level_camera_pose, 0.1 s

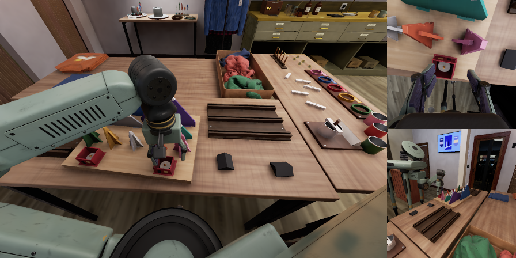R -73 368 232, 0 100 0, 100 0 5, 70. Base. Camera 1308, 0 73 68, 100 0 0
R482592308500600500600500505070 B500500500

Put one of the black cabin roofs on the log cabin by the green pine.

R491590309500600500594500534070
